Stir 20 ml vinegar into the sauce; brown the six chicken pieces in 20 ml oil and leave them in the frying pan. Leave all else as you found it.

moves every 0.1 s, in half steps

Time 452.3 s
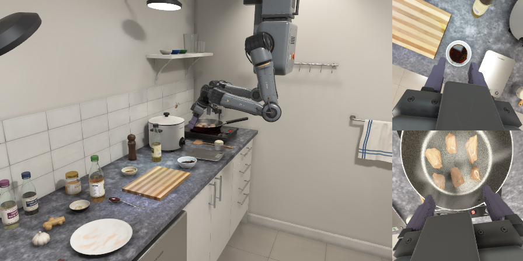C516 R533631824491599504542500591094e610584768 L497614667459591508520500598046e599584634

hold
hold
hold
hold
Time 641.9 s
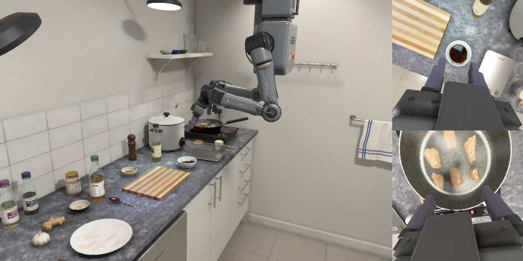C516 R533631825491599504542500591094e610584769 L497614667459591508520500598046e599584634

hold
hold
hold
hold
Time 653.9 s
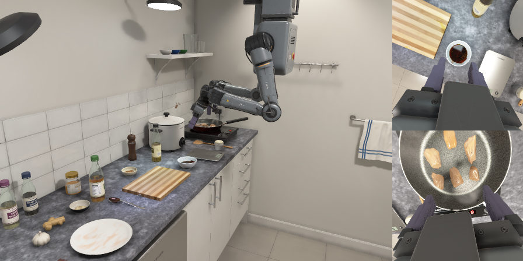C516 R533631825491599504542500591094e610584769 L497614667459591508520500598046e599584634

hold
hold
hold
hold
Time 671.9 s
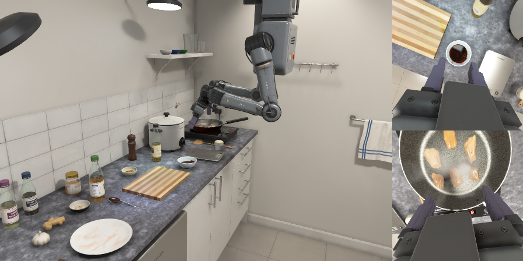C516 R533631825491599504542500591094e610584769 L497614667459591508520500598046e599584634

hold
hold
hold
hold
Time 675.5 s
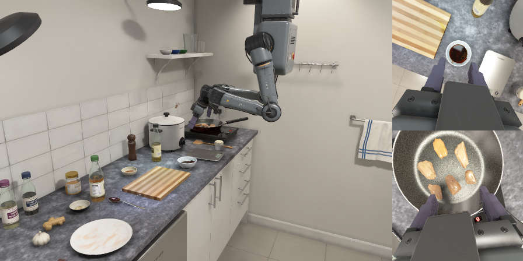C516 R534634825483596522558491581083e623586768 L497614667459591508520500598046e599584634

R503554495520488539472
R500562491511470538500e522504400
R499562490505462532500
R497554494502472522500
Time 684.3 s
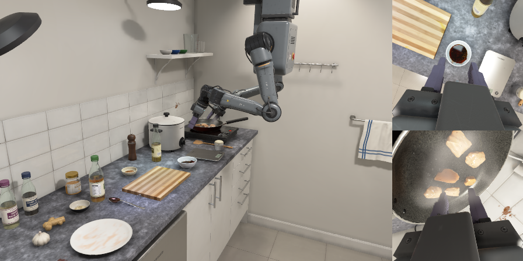C516 R531645829442577527419449472040e646572802 L497614666459591508520500598046e599584634

R489500524439582527500e481542436
R490500522440582526500e473540434
R491500520440582526500e467536433
R488500521441582527500e459532431
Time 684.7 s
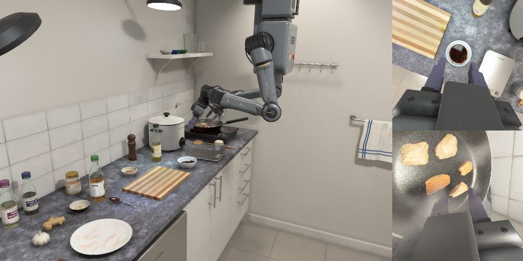C516 R529645834443578526438438549040e641580788 L497614667459591508520500598046e599584634

R488500521440582526500e450528430
R489500519440582526500
R490500522441582527500
R491504520443580523500
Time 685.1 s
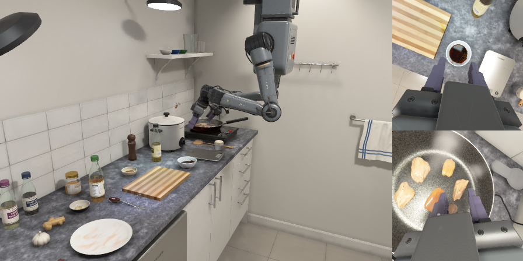C516 R526645839443578526496466594040e629585773 L497614667459591508520500598046e599584633

R492514518446576515500
R491528516457560508500
R490542510473536503500
R491550508488516500500
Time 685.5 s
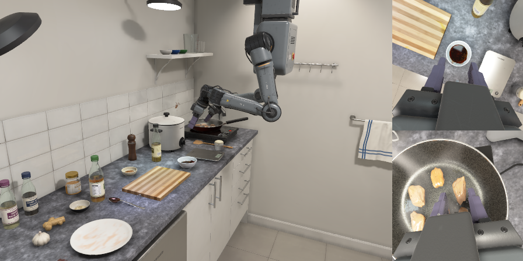C516 R524651842448582523540499592040e616585768 L497614667459591508520500598046e599584633

R492546507
R493534505
R497518501501500498500
hold
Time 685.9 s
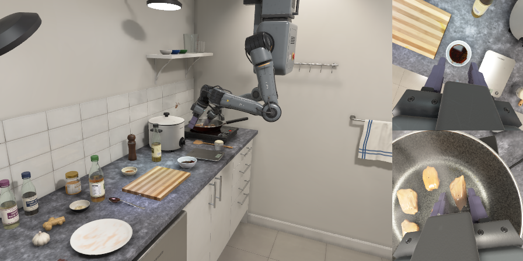C516 R523659843449583524542500591040e613584771 L497614667459591508520500598046e599584634

R502500501500500500500
hold
hold
hold
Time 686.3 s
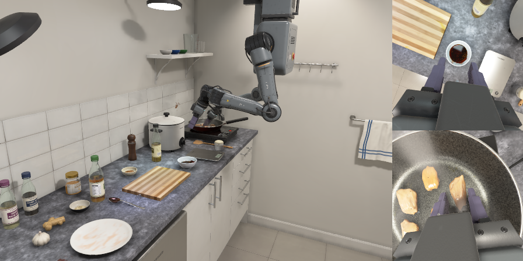C516 R523659843449583524542500591040e613584771 L497614667459591508520500598046e599584634

R500500500500500500497
hold
R500500500500500500496
hold
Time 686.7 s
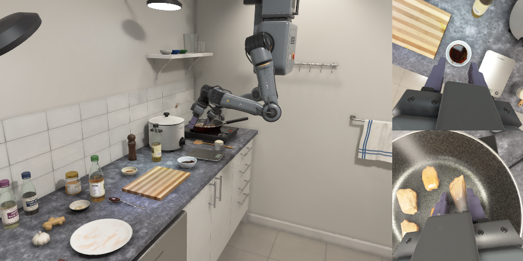C516 R523659843449583524542500591036e613584771 L497614667459591508520500598046e599584634

R500500500500500500497
hold
R500500500500500500497
hold
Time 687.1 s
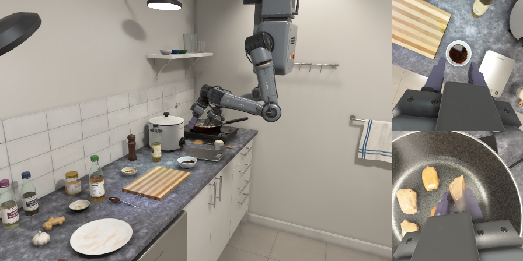C516 R523659843449583524542500591030e613584771 L497614667459591508520500598046e599584634

R500500500500500500497
hold
R500500500500500500497
hold
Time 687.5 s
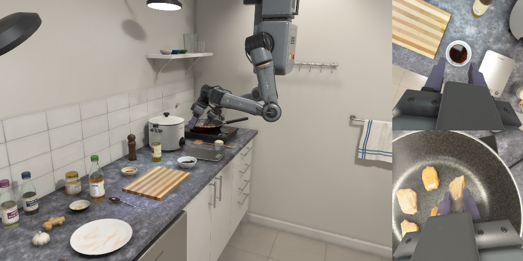C516 R523659843449583524542500591024e613584771 L497614667459591508520500598046e599584634

R500500500500500500497
hold
R500500500500500500497
hold
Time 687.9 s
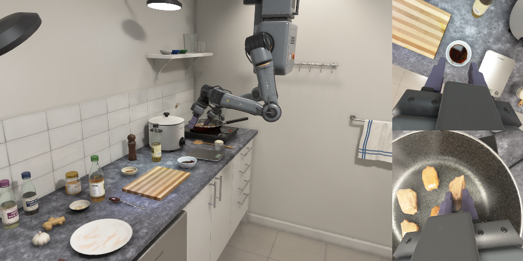C516 R523659843449583524542500591019e613584771 L497614667459591508520500598046e599584634

R500500500500500500497
hold
hold
hold
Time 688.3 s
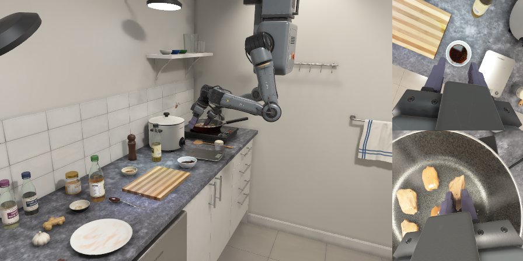C516 R523659843449583524542500591017e613584771 L497614667459591508520500598046e599584634

hold
R500478500
R498458499505494498500
R493454505527466492500
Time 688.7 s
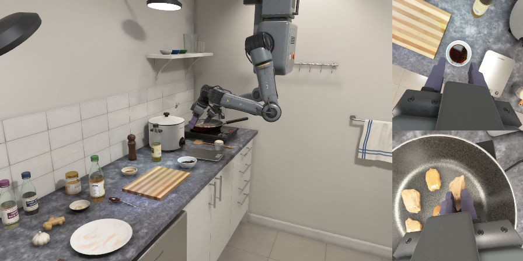C516 R523654843449583524541499591017e614584770 L497614667459591508520500598046e599584634

R488460509548438488500
R488470509557424484500e546496549
R486476508562420484500
R484482507564420484500
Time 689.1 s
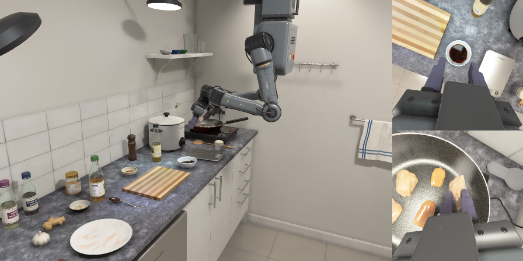C516 R520647845444577529487457590017e624583781 L497614666459591508520500598046e599584634

R486486508565422482500
R486490508568424481500
R486494508571426480500
R486496508573426481500
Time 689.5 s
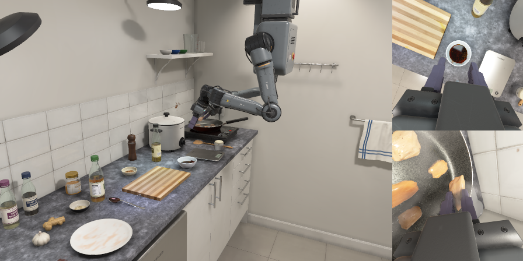C516 R517645846437570533439429535017e631577796 L497614667459591508520500598046e599584634

R486498508573428481500e505470549
R486504508576432479500e495476536
R484510507581436479500
R486512508583440480500
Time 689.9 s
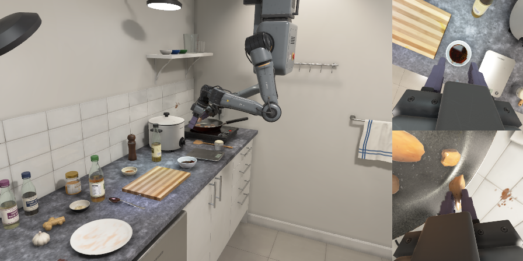C516 R514646848429561536430442459017e630571805 L497614666459591508520500598046e599584634

R488514509583442480500
R493520505572450483500
R497526501556460486500
R508528493533476491500
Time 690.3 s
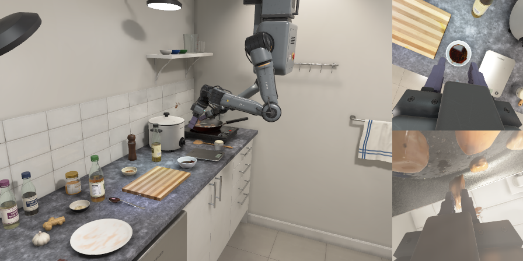C516 R512650850422551537450486414017e625569808 L497614667459591508520500598046e599584634

R519524490
R528520486499500497500
R529518484495502493500
R525516489490500481500
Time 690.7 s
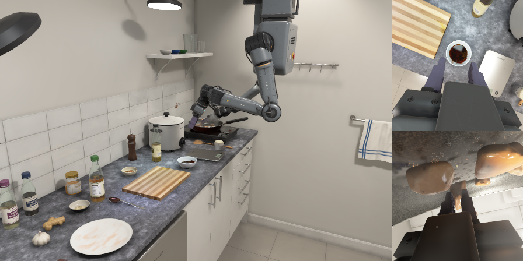C516 R517655847423552537452491412017e627570807 L497614667459591508520500598046e599584634

R521516491484500468497
R517512494483500465496
R516510493486500472509
R510506494491500483500
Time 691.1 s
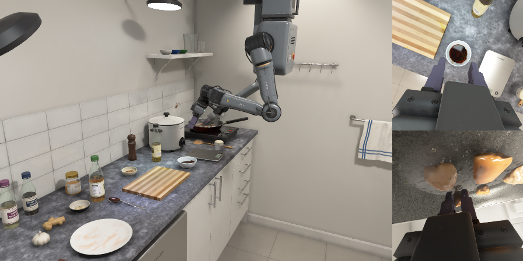C516 R521657845436570530451493413017e628565812 L497614667459591508520500598046e599584634

R503502499497500494497
hold
hold
hold
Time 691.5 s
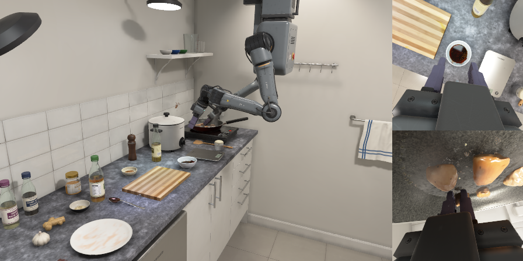C516 R522658845439574529451493413013e627565813 L497614667459591508520500598046e599584634

hold
hold
hold
R500500500500500500537
